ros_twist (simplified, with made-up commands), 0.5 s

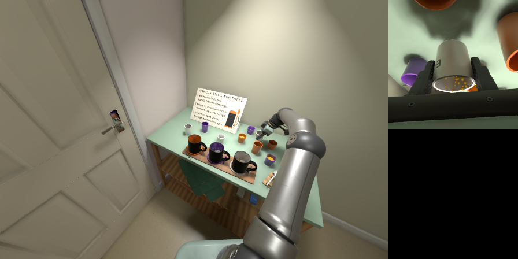R 680 -323 74, 26 26 -93, -80 60 -6, 53. Camera 18 147 669, 78 -2 -63, -3 -100 0

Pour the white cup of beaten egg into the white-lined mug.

twist: {linear: {x: 0.010, y: -0.001, z: -0.076}, angular: {x: 0.27, y: -0.07, z: -0.03}}
gripper: {position: 0.043}
